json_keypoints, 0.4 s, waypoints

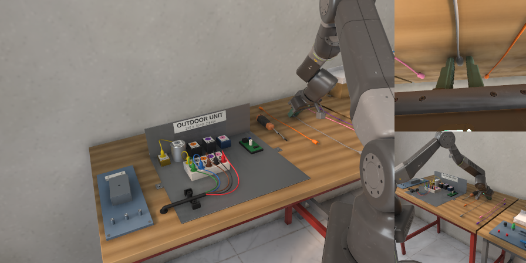R 358 -671 796, 49 -43 -76, 66 75 0, 19. Base. Camera 168 496 1333, 43 -78 -46, -89 -44 -10
{"arm": {"points": [299.5, -619.5, 887.3, 345.1, -685.9, 796.3, 370.7, -657.0, 796.2]}, "base": [0.0, 0.0, 0.000]}

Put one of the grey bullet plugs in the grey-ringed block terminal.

{"arm": {"points": [299.7, -620.3, 887.3, 351.0, -679.0, 795.5, 364.2, -664.1, 795.5]}, "base": [-0.1, 0.0, 0.000]}
